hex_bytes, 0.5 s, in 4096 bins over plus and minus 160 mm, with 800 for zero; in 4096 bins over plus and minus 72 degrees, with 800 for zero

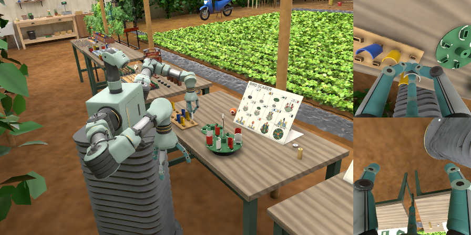R -91 664 1000, 1 100 0, 28 0 96, 142, tips 0 -82 147, 71 41 147, -71 41 147. L 33 843 1891, 0 100 0, 98 0 -22, 0, tips 0 6 145, 6 -3 145, -8 -5 146. Base. Camera 942, -4 42 91, 100 9 0

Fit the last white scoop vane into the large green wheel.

80080080080080080000080080080080080080080080080067B98D68D7FE800633E3E800800800800800800800800800800800800
